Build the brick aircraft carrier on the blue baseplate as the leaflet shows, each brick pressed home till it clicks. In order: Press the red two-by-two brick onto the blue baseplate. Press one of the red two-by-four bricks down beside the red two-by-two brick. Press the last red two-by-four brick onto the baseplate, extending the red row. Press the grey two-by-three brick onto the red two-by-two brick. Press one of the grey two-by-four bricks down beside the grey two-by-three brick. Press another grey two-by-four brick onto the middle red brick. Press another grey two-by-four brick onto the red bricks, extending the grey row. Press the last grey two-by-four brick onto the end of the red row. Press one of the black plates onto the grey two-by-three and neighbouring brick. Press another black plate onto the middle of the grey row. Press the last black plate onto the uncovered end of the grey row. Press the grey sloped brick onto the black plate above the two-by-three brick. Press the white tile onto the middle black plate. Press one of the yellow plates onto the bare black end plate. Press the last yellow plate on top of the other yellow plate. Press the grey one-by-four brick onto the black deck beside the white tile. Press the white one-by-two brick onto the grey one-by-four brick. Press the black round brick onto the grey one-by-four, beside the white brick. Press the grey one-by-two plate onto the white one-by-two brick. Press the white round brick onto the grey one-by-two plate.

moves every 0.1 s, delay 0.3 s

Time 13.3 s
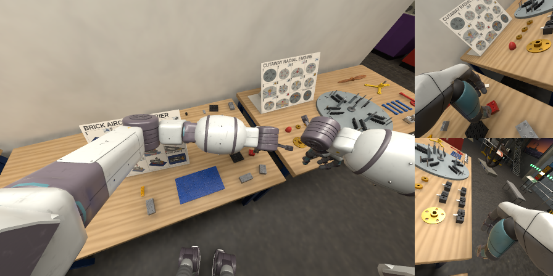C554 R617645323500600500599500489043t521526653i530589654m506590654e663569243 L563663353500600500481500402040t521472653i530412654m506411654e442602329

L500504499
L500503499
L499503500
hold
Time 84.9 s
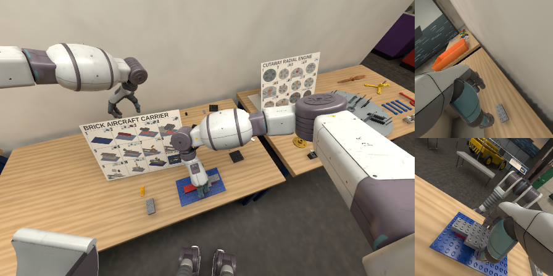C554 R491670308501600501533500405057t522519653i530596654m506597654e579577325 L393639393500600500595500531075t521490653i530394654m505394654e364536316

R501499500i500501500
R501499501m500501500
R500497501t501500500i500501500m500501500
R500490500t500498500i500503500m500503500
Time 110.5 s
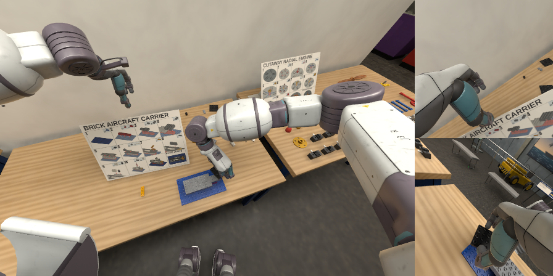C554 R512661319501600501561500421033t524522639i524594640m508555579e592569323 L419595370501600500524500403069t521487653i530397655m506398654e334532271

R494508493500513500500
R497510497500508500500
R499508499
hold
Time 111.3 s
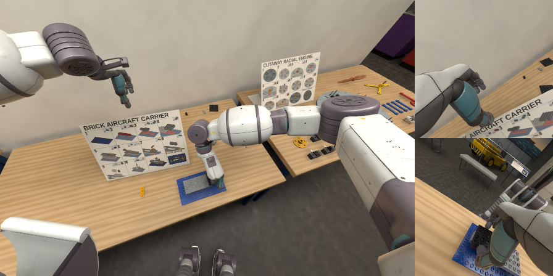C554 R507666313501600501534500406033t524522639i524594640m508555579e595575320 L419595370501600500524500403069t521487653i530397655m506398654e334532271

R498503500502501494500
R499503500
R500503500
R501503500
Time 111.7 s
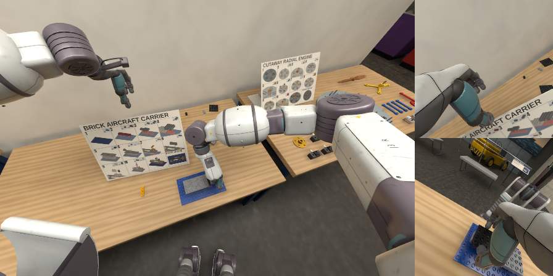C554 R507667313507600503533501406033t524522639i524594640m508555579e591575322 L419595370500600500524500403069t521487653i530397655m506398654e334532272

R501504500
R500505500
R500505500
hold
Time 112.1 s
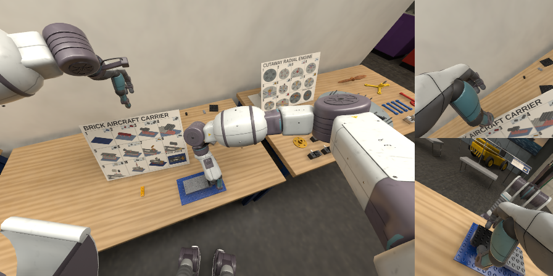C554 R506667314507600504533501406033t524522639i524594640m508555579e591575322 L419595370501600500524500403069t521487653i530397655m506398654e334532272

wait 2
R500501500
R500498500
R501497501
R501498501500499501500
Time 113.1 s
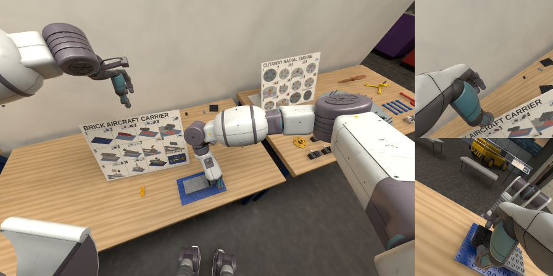C554 R506667314507600503534501406033t524522639i524595640m508555579e591575322 L419595370501600500524500403069t521487653i530397655m506398654e334532272

hold
R501500499
R500501498
R499501499
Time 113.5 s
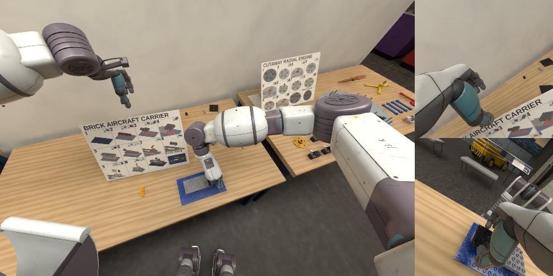C554 R507667314507600503534501406033t524522639i524595640m508555579e591575322 L419595370501600500524500403069t521487653i530397655m506398654e334532271

R498501500
R498501501t499508499i501492498
hold
R501501501
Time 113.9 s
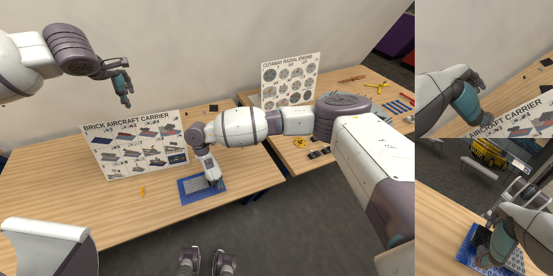C554 R506668313507600503534501406033t524522639i524595640m508555579e591575322 L419595370501600500524500403069t521487653i530397655m506398654e334532272

R501503500
R501505500e498499501
R500505500
hold
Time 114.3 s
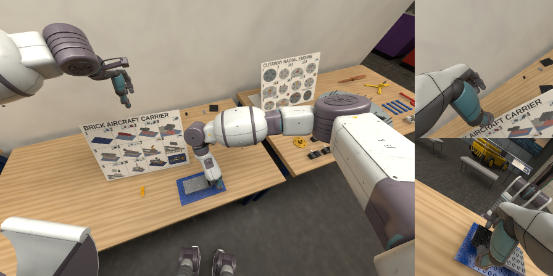C554 R506668314507600503534501406033t524522639i524594639m508555579e591575322 L419595370501600500524500403069t521487653i530397655m506398654e334532272

hold
R500503501t500504500i501496500
R500502500t500500501i500499500
R500501500t500499501i500500501
R501500500t499499501i499501502
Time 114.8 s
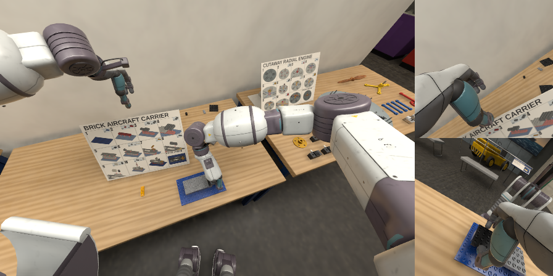C554 R506668314507600503534501406033t524522639i524595639m508555579e591575322 L419595370501600500524500403069t521487653i530397655m506398654e334532272

Rt498498503i499502503
R500499501t498498504i499502504
R499491501t497497506i499503506
R498483503499500501500t499498505i499503506
R492483512498500503500t500499502i499502503m500499503
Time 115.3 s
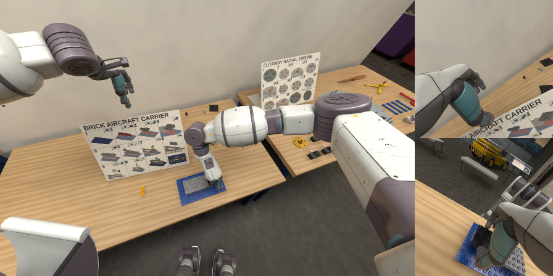C554 R506667314507600503534501406036t522519642i523597642m508555579e591574322 L419595370501600500524500403069t521487653i530397655m506398654e334532271

R487489520498500504500m500500507
R488499519498500504500t501500499i500499499m500500507
R492507513499500503500i500500499m500500508
R496510506500500502500m500500507
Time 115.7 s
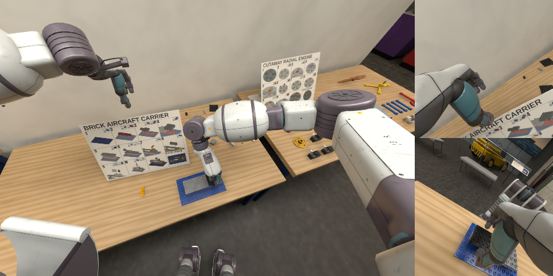C554 R503661318503600501534500406039t522518646i522599647m508555582e590572323 L419595370500600500524500403069t521487653i530397655m506398654e334532272

R499508502m500499506
R499513500
R498520501
R498522501
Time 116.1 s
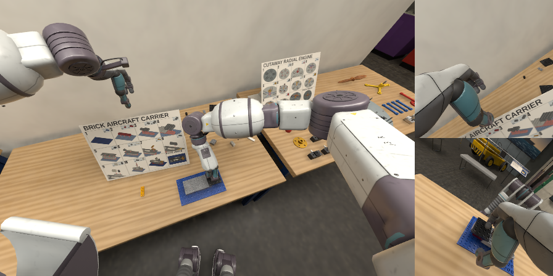C554 R501664322500600500534500406039t522517645i522599647m508555591e589574323 L419595370501600500524500403069t521487653i530397655m506398654e334532271

R499523500
R499522501i499503504
R499520500i499504505
R500512500
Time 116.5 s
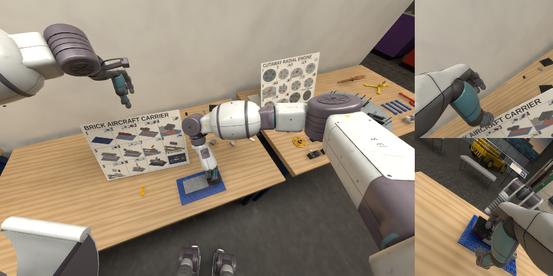C554 R500667323501600497535497406038t522517645i523597643m508554593e586576324 L419595370500600500524500403069t521487653i530397655m506398654e334532273

R501503499i498505506
R501494499i498506506
R501489499
R502490499i499505502
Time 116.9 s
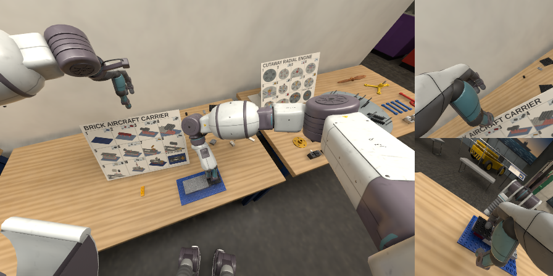C554 R501666322501600496535496406037t522517645i523596645m508554593e586576323 L419595370500600500524499403069t521487653i530397655m506398654e334532272

Ri500500499
Ri501497497
hold
hold
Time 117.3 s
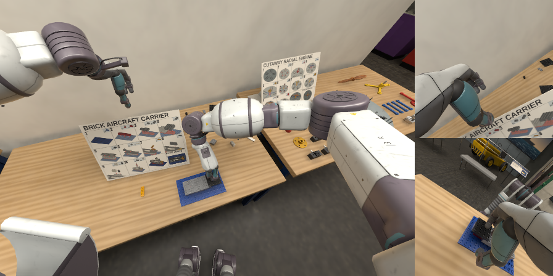C554 R501663322500600500534500406041t522517645i521603650m508554593e589574323 L419594370501600500524500403069t521487653i530397655m506398654e334532272

hold
R503492502500503500500t500499500
R508484504500506500500
R520480511500510500500
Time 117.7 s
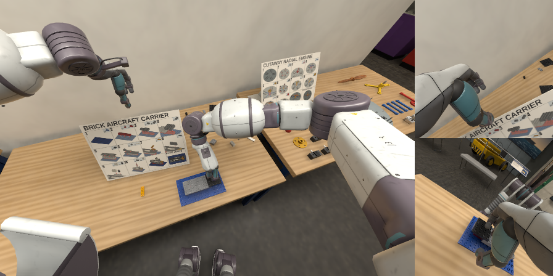C554 R501663322500600501534501406039t522517645i522600647m508554593e589573323 L419595370501600500524500403069t521487653i530397655m506398654e334532271

R531481516499513500500
R540484522500516500500
R545489524500517500500e541486483
R547493526500516500500
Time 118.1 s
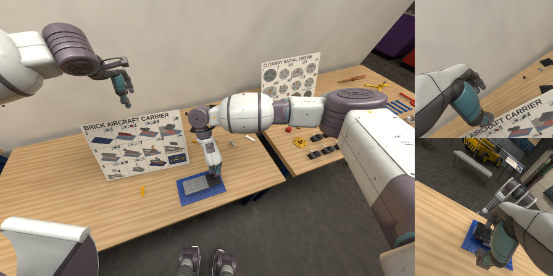C554 R509655326500600501521501402040t522517645i522600647m508554593e599569321 L419595370501600500524500403069t521487653i530397655m506398654e334532271

R547495526500516500500
R547499526499516500500
R547502526500516500500
R546506526500516500500
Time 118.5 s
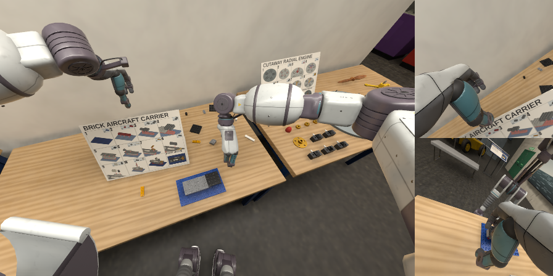C554 R528651337500600501496501400040t522517645i522600647m508554593e616564312 L419595370501600500524500403069t521487653i530397655m506398654e334532271

R544508524500516500500
R537512521500515499500
R530513517501513499500
R519515511501510500500
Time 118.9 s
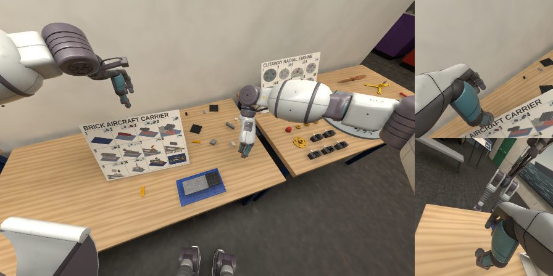C554 R548653348500600500472500404040t522517645i522600647m508554593e627563304 L419595370501600500524500403069t521487653i530397655m506398654e334532271

R511514506500507500500
R504509502
hold
R499500500501500500500
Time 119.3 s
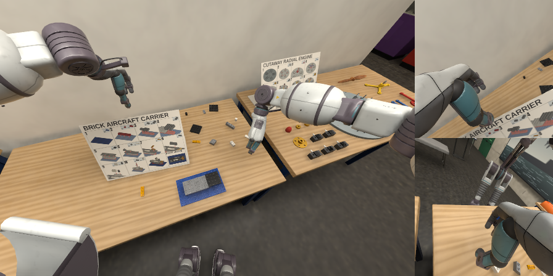C554 R557659353500600499458499409040t522517645i522600647m508554593e630566300 L419595370501600500524500403069t521487653i530397655m506398654e334532271

hold
hold
B500500501
B501500508
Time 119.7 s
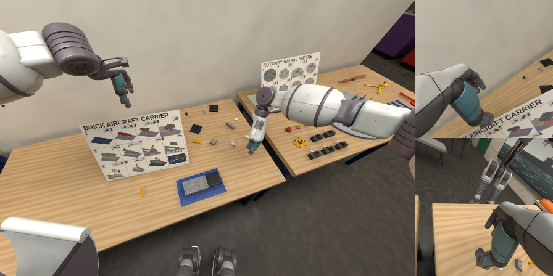C554 R558659353500600500457500410040t522517645i522600647m508554593e630566300 L419595370501600500524500403069t521487653i530397655m506398654e334532271

R500500500 B503499522
B506499539
L499501500500501500500 B508499553
B509499563
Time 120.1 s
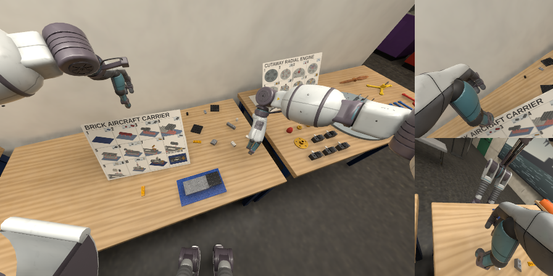C554 R558659353500600500457500410040t522517645i522600647m508554593e630566300 L419595370500600500524500403069t521487653i530397655m506398654e334532272

L499501501500500500500 B509498569
B509498570
B509499567
B509499561
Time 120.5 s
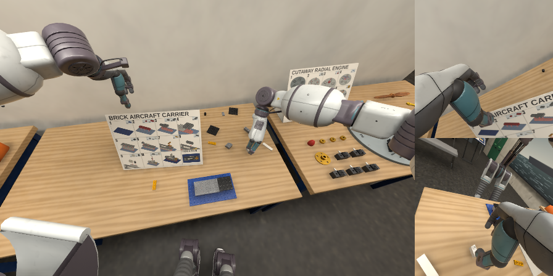C554 R558659353500600500457500410040t522517645i522600647m508554593e631566300 L419595369500600500524500403069t521487653i530397655m506398654e334532271

B507499551
B505499537
B503499520
hold
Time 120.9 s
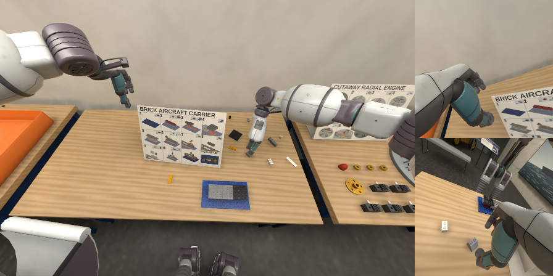C554 R558659353500600500457500410040t522517645i522600647m508554593e630566300 L419595370500600500524500403069t521487653i530397655m506398654e334532271

hold
hold
hold
hold
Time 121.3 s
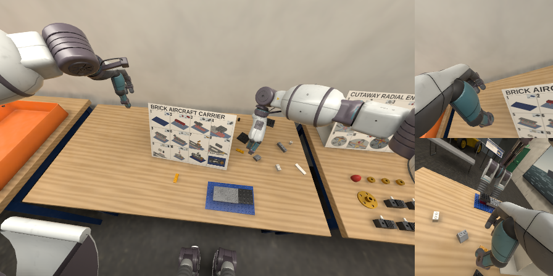C554 R558659353500600500457500410040t522517645i522600647m508554593e630566300 L419595370500600500524500403069t521487653i530397655m506398654e334532272

hold
hold
hold
R499498508500503500500
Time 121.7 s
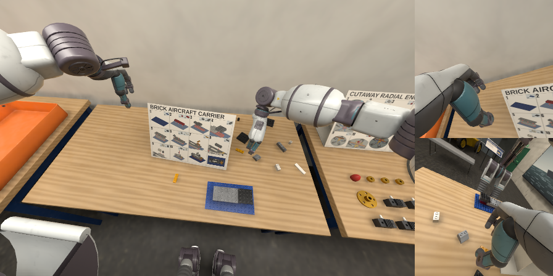C554 R558659353500600500457500410040t522517645i522600647m508554593e631566300 L419595370500600500524500403069t521487653i530397655m506398654e334532271

R498497518500506500500
R496500530500508500500
R495506538500510500500
R494513543500511500500
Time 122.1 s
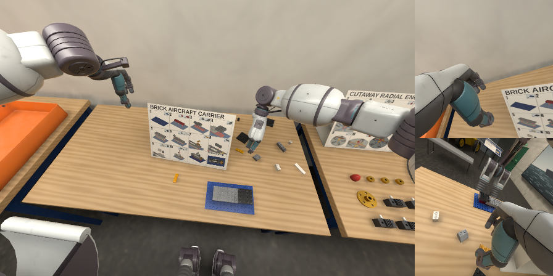C554 R557659357500600500453500412040t522517645i522600647m508554593e629566302 L419595370500600500524500403069t521487653i530397655m506398654e334532272

R495518543500511500500
R496524534501509500500
R498526523501506499500
R499524512501504499500
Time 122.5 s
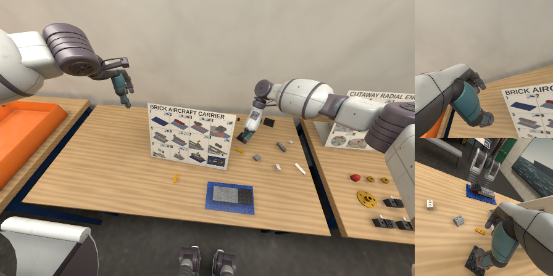C554 R555663374499600499440499420040t522517645i522600647m508554593e618571309 L419595370500600500524500403069t521487653i530397655m506398654e334532272

R500518504
R501510501
hold
hold
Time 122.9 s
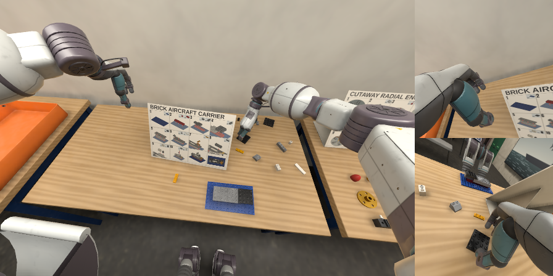C554 R554673380500600499435499424040t522517645i522600647m508554593e610576312 L419595370500600500524500403069t521487653i530397655m506398654e334532271

hold
R499506499501501500500
R499511499
R500513499
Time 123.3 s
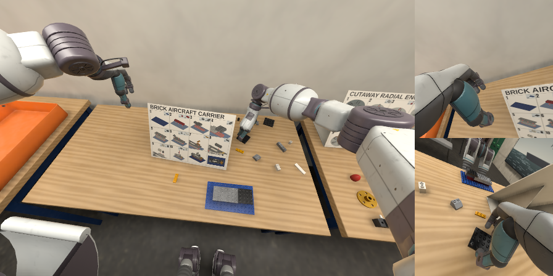C554 R554674381500600500435500424040t522517645i522600647m508554593e610577312 L419595370500600500524500403069t521487653i530397655m506398654e334532272

R500511501
R499507501
R499505500t500502497i500498497
R500506500t501505492i502495492
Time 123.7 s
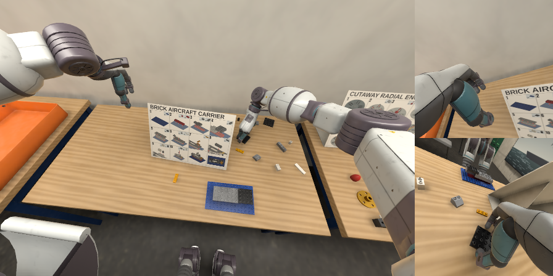C554 R554678381500600500434500425040t523517645i522600647m508554593e608579312 L419595370500600500524500403069t521487653i530397655m506398654e334532272

R500506500t501505492i502495492
R500504501t502505492i502495492
Rt500501502i500498502
Rt499502504i499497504m500500497
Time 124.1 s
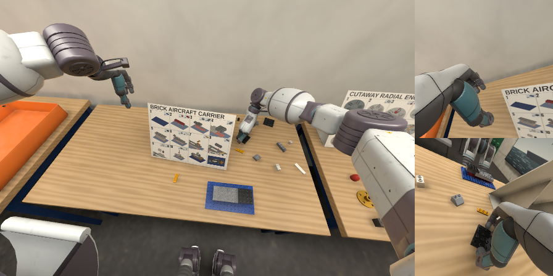C554 R554680381500600501434500425034t523521639i524596640m508554593e608580312 L419595370500600500524500403069t521487653i530397655m506398654e334532272

R500501499m500500496
hold
Ri500498500m500500496
hold
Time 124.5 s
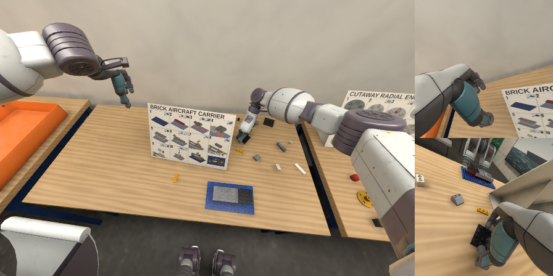C554 R554679381500600501434500425032t523521640i523594641m508554590e608580312 L419595370500600500524500403069t521487653i530397655m506398654e334532272

R500504500
R500503500
R500501500
R500499500
R500492498m500500499
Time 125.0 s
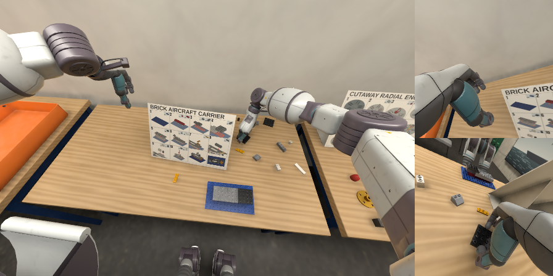C554 R554679381500600501434500425032t523522641i523594641m508554586e608580312 L419595370500600500524500403069t521487653i530397655m506398654e334532272

R500484494500499500500t500503498i500497498
R501478482500497500500t500504498m500501498
R502479468499495500500i501496498m500501497e530484486
R503482456499493500500t501506498i501495498e534485481
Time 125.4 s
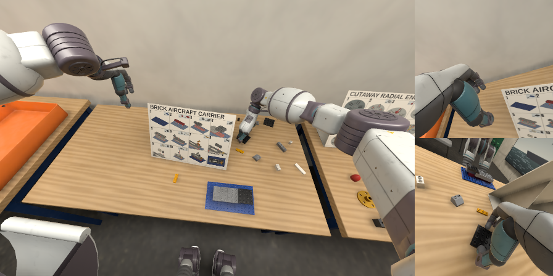C554 R554677380500600501434501425032t523522641i523594641m508554586e611577311 L419595369500600500524500403069t521487653i530397655m506398654e334532271

R503484451499492501500i501494498m500500497e533487478
R502485449499491501500t501507498i501493498m500500497
R500489447498490500500t500507498
R496491446498489500500m500501498
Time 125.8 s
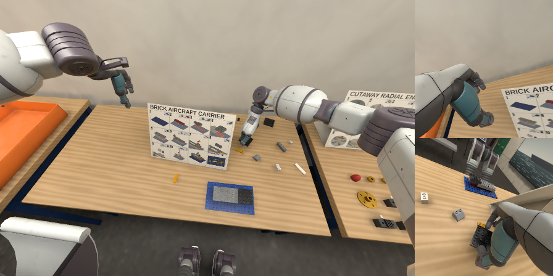C554 R555668365501600501441501419032t523522640i524594640m508555583e625571303 L419594369500600500524500403069t521487653i530397655m506398654e334531271

R493490448499488501500m500501498
R488490449499488500500
R484492449499488500500
R478494451498488500500e502498499
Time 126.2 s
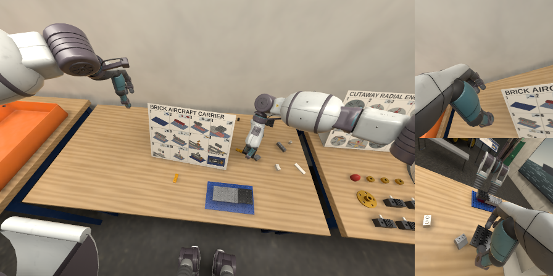C554 R554663343500600501454501411033t524522639i524594640m508556580e635568295 L419595370500600500524500403069t521487653i530397655m506398654e334532272

R474494454498489500500e497500504
R470495456499489500500e492503508
R467497457499489500500e488507510
R466499459499491500500e484509513
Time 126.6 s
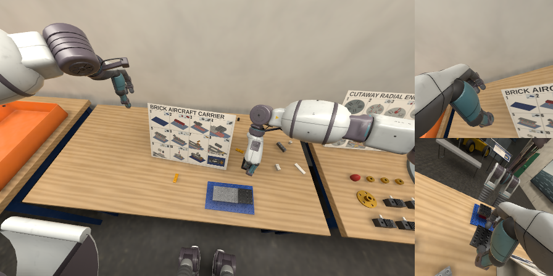C554 R547660322500600501470501405033t524522639i524594640m508556579e637567294 L419595370500600500524500403069t521487653i530397655m506398654e334532272

R468502462499492500500e483511513
R473507467499494501500e484513511
R479511475499496501500
R488515485
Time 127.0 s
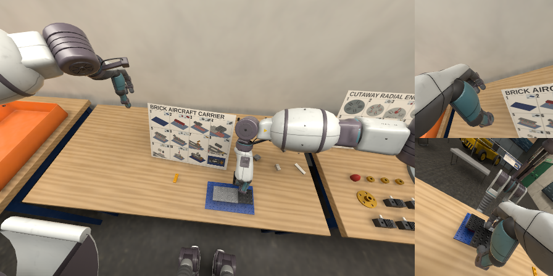C554 R533659304501600501484501401033t524522639i524594640m508556579e630571299 L419595370500600500524500403069t521487653i530397655m506398654e334532272

R495515494
R500509499
hold
R500500500
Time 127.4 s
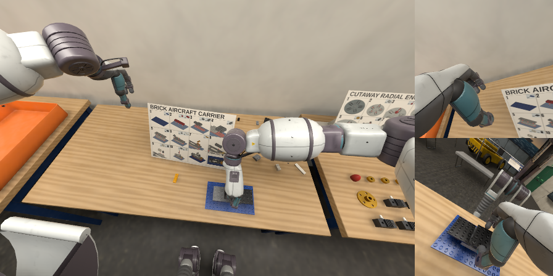C554 R525664295500600501489501401033t524522639i524594640m508556579e626575300 L419595370500600500524500403069t521487653i530397655m506398654e334532271

hold
hold
hold
R500502500499499495500
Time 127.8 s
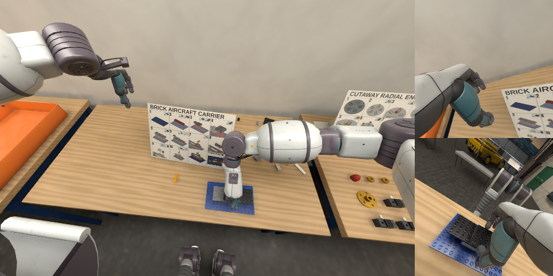C554 R525665295500600500489500401033t524522639i524594640m508556579e626576300 L419595370500600500524500403069t521487653i530397655m506398654e334532272

R500504499499499491500
R499504499
R500503499500500497500
R501502499
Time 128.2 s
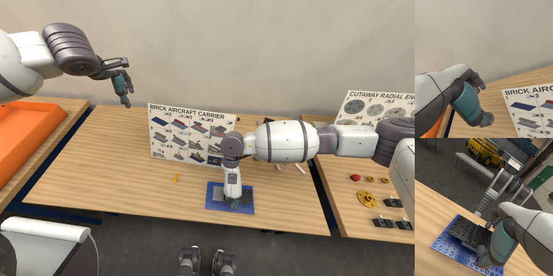C554 R525666295506600500490500400033t524522639i524594640m508556579e622576303 L419595370500600500524500403069t521487653i530397655m506398654e334532272

R500502500500500500500
R500504500
R500506500
hold
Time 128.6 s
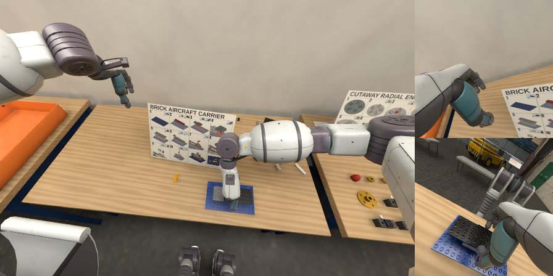C554 R526667294509600500490500400033t523522639i524594640m508556579e621577304 L419595370500600500524500403069t521487653i530397655m506398654e334532272

hold
hold
hold
R500503501t500504500i501496500
R500501501t500501500i500499500
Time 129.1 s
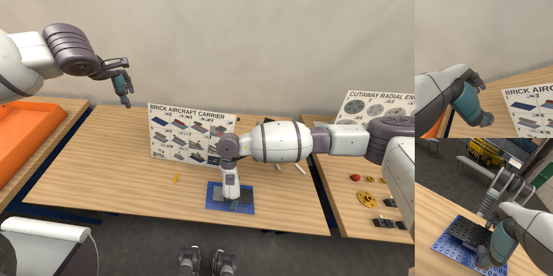C554 R526668294509600499490500400033t524521639i524594640m508556579e621577304 L419595370500600500524500403069t521487653i530397655m506398654e334532272

Rt500499501i500501501
R500500500t498499502i499501502
Rt498498503i499501503
R500498500t498498504i499502504
R500491501t498497506i499503506
R500484504500500501500t500497504
R501484515500500504500i500501502m500499505
R503490524501500506500t501500500m500498509
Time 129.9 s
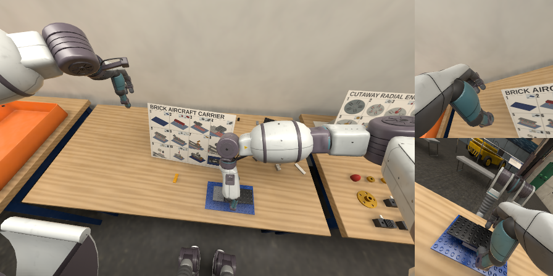C554 R526667294509600499490500400037t522519642i523596644m508556579e622576304 L419595370500600500524500403069t521487653i530397655m506398654e334532271

R503499522501500505500i500500499m500498509
R502507514501500504500m500500508
R500510506m500500506
R500509502i500501500
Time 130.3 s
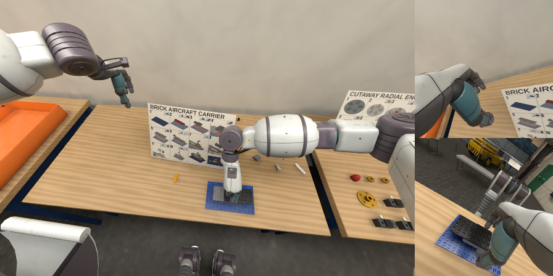C554 R526661301503600500490501400039t522517646i523598647m508554585e625573303 L419595370500600500524500403069t521487653i530397655m506398654e334532272

R499513501m500500502e496503502
R499519502
R499522502i499501501
R500524502
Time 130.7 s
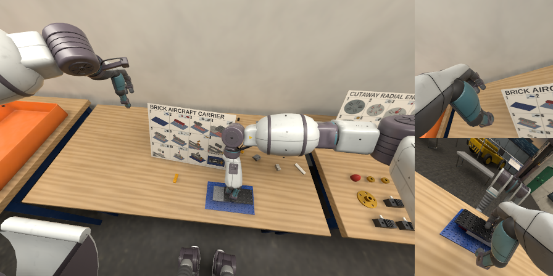C554 R526665304500600501490501400039t522517645i522598646m508554592e624575302 L419595370500600500524500403069t521487653i530397655m506398654e334532271

R500522503i498502504
R500519503i499503506
R500511502
R501502501i498504507
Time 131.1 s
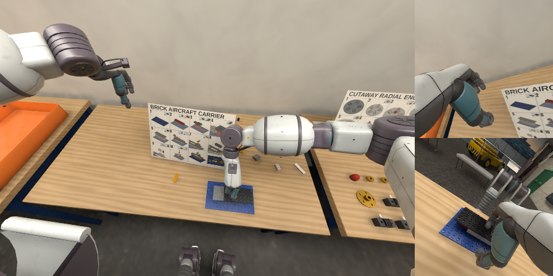C554 R526668305500600496491496400038t522517645i523597642m508554593e623577304 L419595370500600500524500403069t521487653i530397655m506398654e334532273

R501495500
R501490499i498505504
R500491498i499504501
Ri500500499
